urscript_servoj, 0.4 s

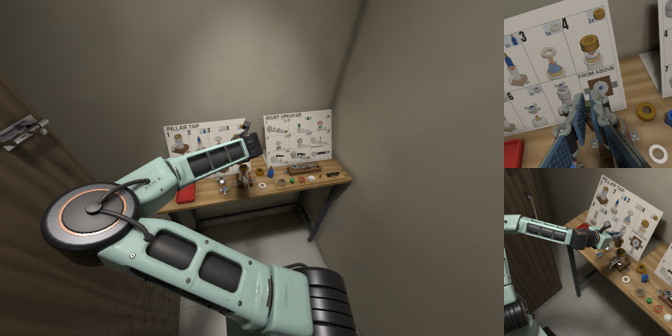R joints -72 65 -93 126 -59 -55 -78, 622 53 228, 80 4 -60, 4 -100 -1, 8. Torso joints 369. Base. Camera 2 118 672, 73 -15 -67, -20 -98 0
servoj([-1.2527, 1.1311, -1.6208, 2.2026, -1.0245, -0.9580, -1.3637])
rq_move(240)
set_torso([0.369])
set_base([0.000, 0.000, 0.0000])

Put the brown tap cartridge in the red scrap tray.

servoj([-1.4156, 1.1882, -1.5750, 2.2016, -0.9539, -0.9228, -1.3428])
rq_move(255)
set_base([0.000, 0.000, -0.0001])
